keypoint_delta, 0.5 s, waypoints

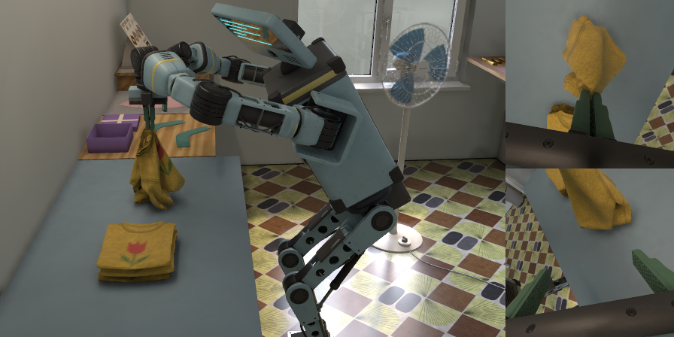R -263 585 1914, 4 72 -70, -89 35 31, 110. L -320 575 1657, -1 100 -2, 100 1 5, 3. Base. Camera 853, 0 40 92, 100 0 0

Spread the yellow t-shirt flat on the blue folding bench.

R500510525506479492489457453 L526430511496500500505500501 B500500500
